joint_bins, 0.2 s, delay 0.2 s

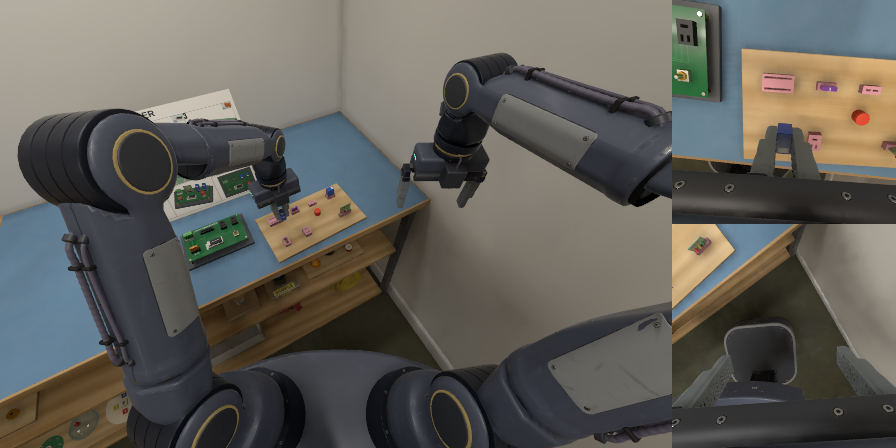R joints -9 9 10 95 -21 83 22, 403 -190 251, 0 0 -100, 0 -100 0, 110. L joints -23 37 -16 90 -12 58 48, 505 143 87, 0 0 -100, 52 -86 0, 14. Torso joints 446. Camera 47 -1 651, 60 0 -80, -1 -100 0

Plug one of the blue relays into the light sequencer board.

128 128 128 128 128 128 128 255 146 125 127 121 129 132 104 0 128
